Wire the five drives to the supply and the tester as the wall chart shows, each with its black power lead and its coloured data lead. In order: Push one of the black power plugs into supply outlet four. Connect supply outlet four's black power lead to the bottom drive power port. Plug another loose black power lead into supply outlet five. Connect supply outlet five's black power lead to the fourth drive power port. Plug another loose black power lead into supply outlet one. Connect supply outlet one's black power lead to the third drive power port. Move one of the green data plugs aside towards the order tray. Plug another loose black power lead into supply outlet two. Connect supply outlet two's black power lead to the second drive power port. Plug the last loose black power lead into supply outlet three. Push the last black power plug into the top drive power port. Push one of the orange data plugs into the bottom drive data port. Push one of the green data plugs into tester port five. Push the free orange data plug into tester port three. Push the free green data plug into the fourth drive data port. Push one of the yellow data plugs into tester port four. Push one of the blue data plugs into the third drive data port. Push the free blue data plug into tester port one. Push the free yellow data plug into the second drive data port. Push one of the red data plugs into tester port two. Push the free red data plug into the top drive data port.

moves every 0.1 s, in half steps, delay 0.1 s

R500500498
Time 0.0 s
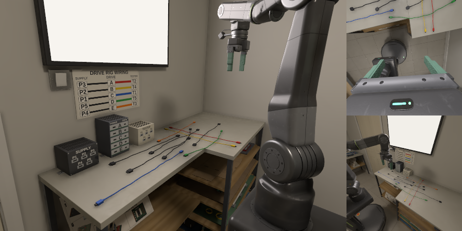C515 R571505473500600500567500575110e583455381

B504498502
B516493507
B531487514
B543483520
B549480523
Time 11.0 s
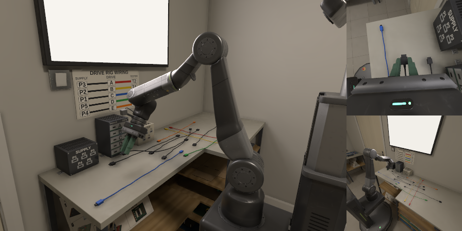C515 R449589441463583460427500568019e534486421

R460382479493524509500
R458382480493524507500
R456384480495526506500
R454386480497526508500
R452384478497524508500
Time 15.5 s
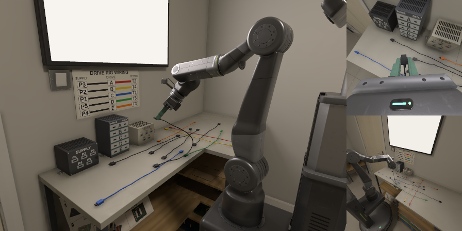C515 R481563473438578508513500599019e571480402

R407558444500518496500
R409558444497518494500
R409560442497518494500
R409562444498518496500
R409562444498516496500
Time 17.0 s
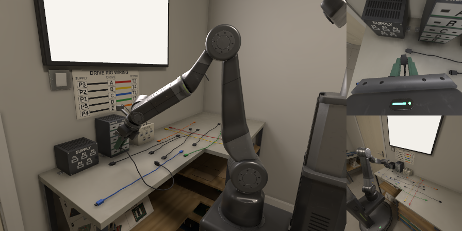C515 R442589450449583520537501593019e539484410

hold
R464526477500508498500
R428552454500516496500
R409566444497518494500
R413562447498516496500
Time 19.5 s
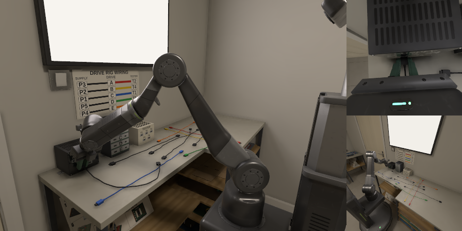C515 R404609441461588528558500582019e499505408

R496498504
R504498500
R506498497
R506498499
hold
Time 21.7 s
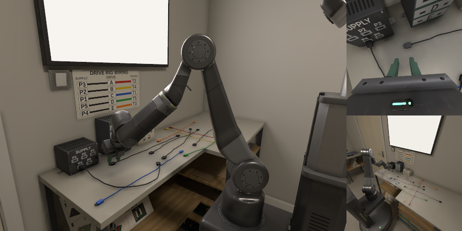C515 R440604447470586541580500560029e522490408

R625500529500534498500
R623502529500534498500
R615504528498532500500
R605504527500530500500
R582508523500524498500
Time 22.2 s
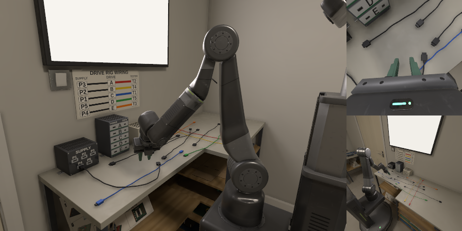C515 R473605454483587547595501532029e538484409

R552514520500516498500
R525516514500508500500
R511514509
R503508506
R500506504
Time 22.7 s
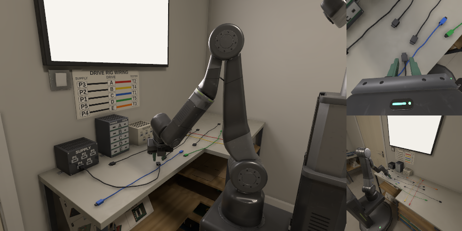C515 R486608459490587549598500520029e541483410

hold
R500500500
hold
hold
R500512504500496500497
R499524508500494500500
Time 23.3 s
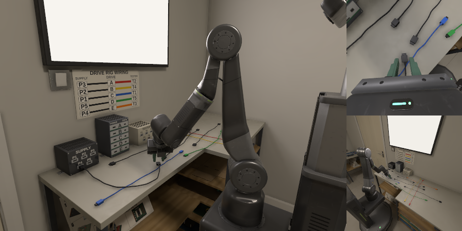C515 R486609459490587549598500520029e540484411

R499524508500494500500
R497516506500496500500
R492508503
R486502497
R486500495
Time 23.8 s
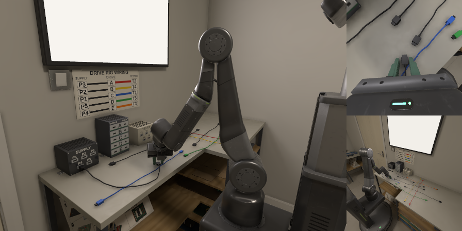C515 R485614461488587549597500524026e535485414

R490500497
R494502499
R498506498
R500506500
hold
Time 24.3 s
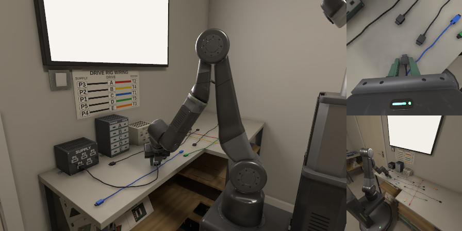C515 R482614460488587549597500524026e532486414

hold
R504500498
R504500496
hold
R502502498
hold
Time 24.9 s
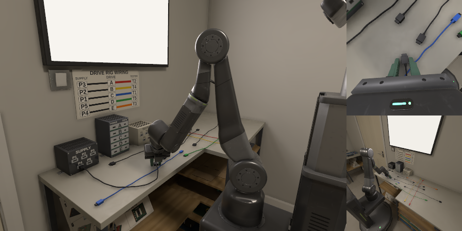C515 R482615460488587549597500524026e532486413

hold
R502502498500500500474
hold
hold
hold
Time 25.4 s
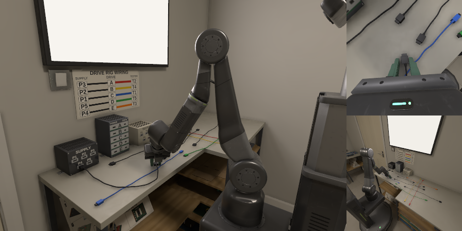C515 R482615460488586549597500524021e532486413

hold
hold
R496492500498498500500
R490472503498494500500
R469464511500484500500
R438470523502470500500
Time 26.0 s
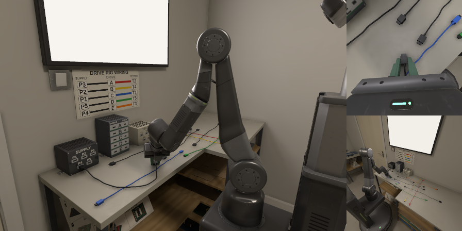C515 R481612460487587548597500526019e535485413

R413484534500458500500
R399490537500450500500
R397490537500450502500
R405492534502454502500
R412496532502458502500
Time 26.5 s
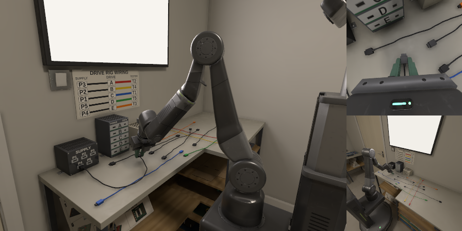C515 R458608468470587540580500560019e529488417

R416502527500462500500
R430506522500470500500
R449510514502482500500
R469508509502490500500
R482504506
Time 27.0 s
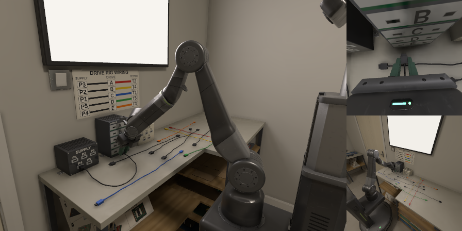C515 R438609475460586530559500581019e517494423

R492500505
R498498504
hold
R500498500
hold
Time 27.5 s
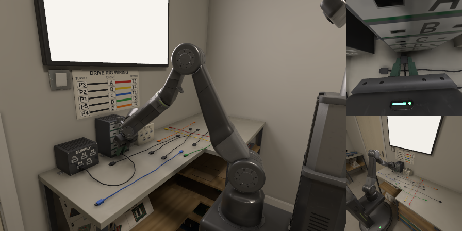C515 R435610477459586529558500582019e515495424

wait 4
R502498498
hold
hold
R502498500
hold
hold
R498496502
R495496506498500502500
R493498509
R491498509500500500500
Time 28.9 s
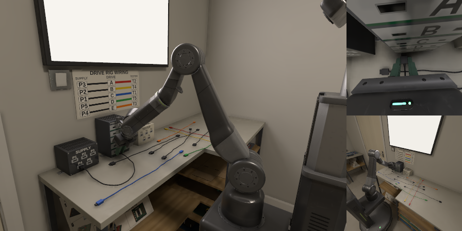C515 R434609477459586529558500582019e515496424

R489498509
R487500509
R483500514
R479500516
R485500511
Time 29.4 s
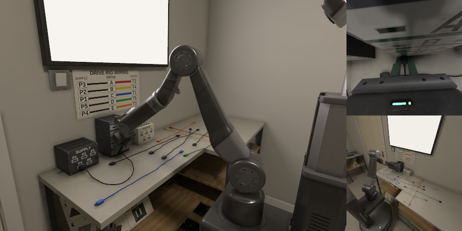C515 R432609479459587528558500582019e513497425

R487500511
R496500504
R506500497
R508500497
hold
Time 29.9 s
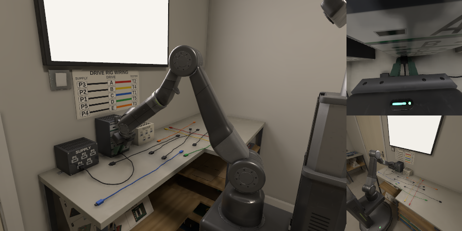C515 R432609479459587529558500582019e513497425

R506498497
hold
R502498500500500500500
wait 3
R504498500500500500510
hold
hold
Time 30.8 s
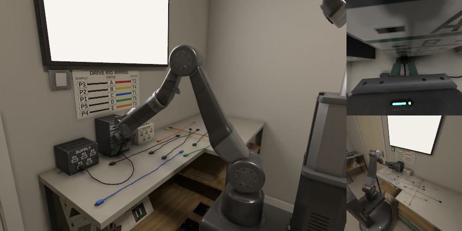C515 R432609479458586529558501582019e513497425

hold
R502496498
R513484493500496500500
R531468487500492500500
R543468490500482500500
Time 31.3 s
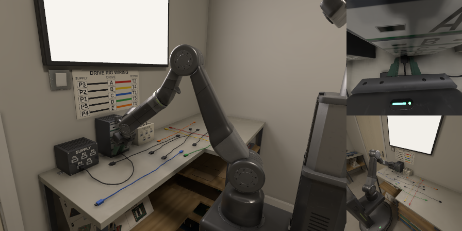C515 R433608478458586528557501582029e515496424

R546482496500472498500
R546494502500466498500
R544498502500464500500
R546500502500462500500
R548500502500458500500
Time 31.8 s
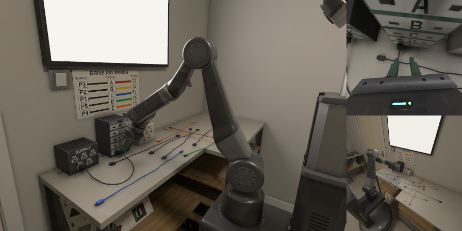C515 R444604477453586517534500594029e526490425

R554500503500454498500
R558498503500450498500
R562500503500448500500
R565500504500446500500
R565500504500444500500
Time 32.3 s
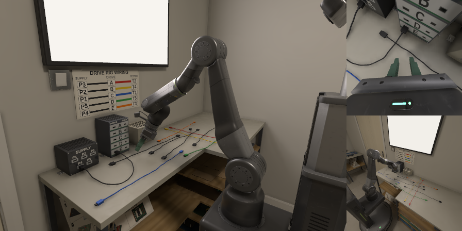C515 R459604478450586496492500600029e533489430

R567500504500442500500
R567500504500444500500
R567500504500444500500
R567500504500444500500
R566502502502444500500
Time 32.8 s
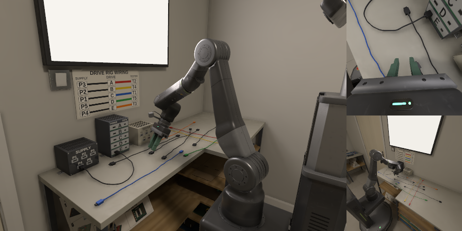C515 R477604480458586471443500582029e537490438

R560502501502448500500
R554502501500454498500
R540508499500464498500
R524516494500476500500
R511516491500488500500
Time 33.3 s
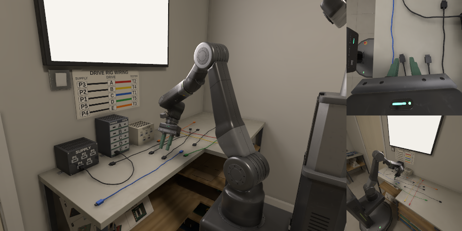C515 R492605480475586456413500550029e537492444

R503512492
R499508494
hold
hold
hold
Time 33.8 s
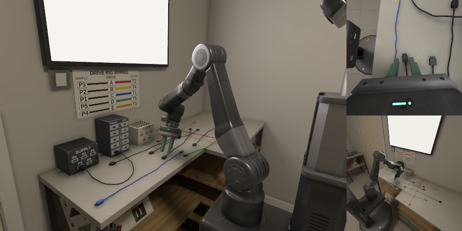C515 R493608479478586455411500545029e536493445

hold
R500500498
hold
R500500498
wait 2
R498512496500496500500
R495524494500492500500
R497526494500492500500
R500518496
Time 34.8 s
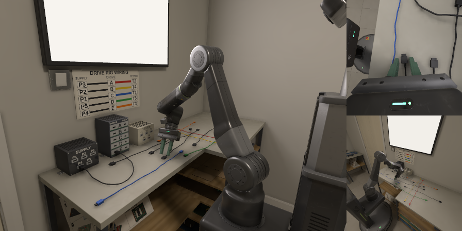C515 R492612478479586454409501542029e534494447

R500512496502496500500
R498508496
hold
hold
R500500498500500500471
hold
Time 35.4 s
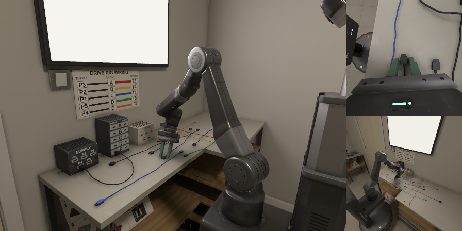C515 R492615478481587454408500539029e532495448

hold
hold
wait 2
R502496498
R502476496498502500500
R498450496498504500500
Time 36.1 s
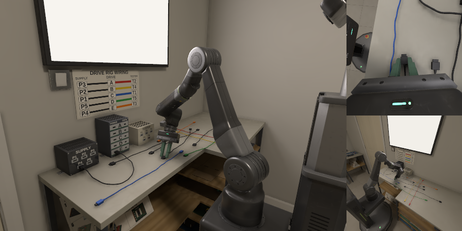C515 R491614478481587454408500539019e532495448

R489422493498512502500
R481402488494520503500
R475390484492526505500
R468386483492528505500
R466386481492528505500
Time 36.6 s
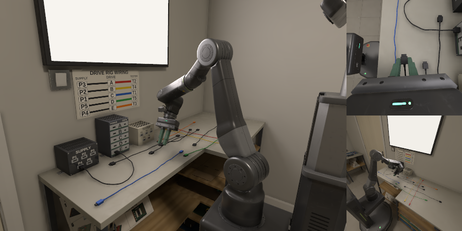C515 R488593476472585454415500552019e541488437

R466386479494528505500
R464386479494528505500
R462386479495526506500
R462388479495524506500
R460388479496526504500
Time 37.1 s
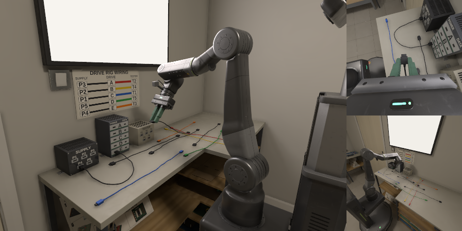C515 R478562471458581459431500572019e552483422

R460390479496526504500
R460392477496526504500
R460400475496526504500
R461412469499528506500
R464444455499530506500
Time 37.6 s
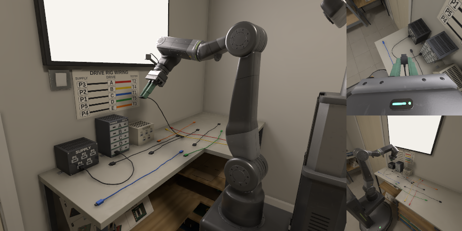C515 R467533465446578469451501587019e559481413

R467478439497534506500
R467514423497538508500
R468536412499542508500
R472546414499540506500
R473548422500538504500
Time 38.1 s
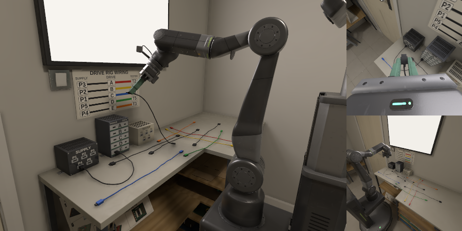C515 R457530448434574488482500598019e573480403

R469558438500536502500
R462568455500534500500
R454584480498530496500
R450596500497526492500
R449604514497524490500
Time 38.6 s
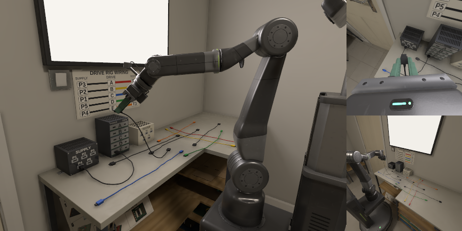C515 R447547434433574510514500599019e572480405

R451606518497524490500
R455608518497524488500
R455608518497522488500
R458608520495522490500
R460608520495522490500
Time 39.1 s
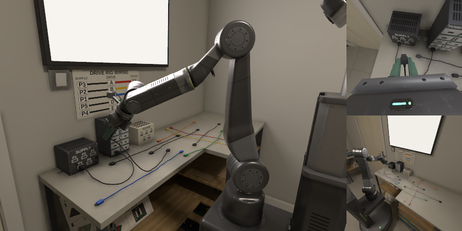C515 R434576438445581521535500594019e543483406

R461606517495522490500
R461602515495520490500
R459584516495518492500
R457562518498516496500
R463536515498510498500
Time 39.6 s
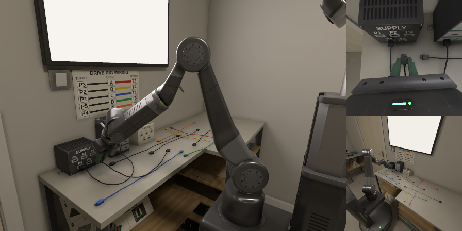C515 R422604443457586527553500585019e514494408

R471516513500506500500
R483502510
R491500507
R496496504
R498498504
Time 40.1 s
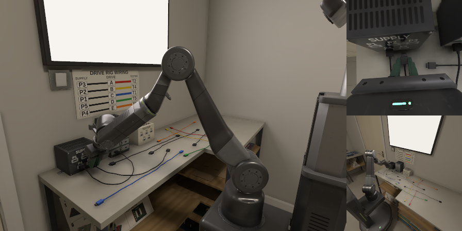C515 R415610446459587529558500582019e506499410

hold
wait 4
R504498500
R504496502
R504496502
hold
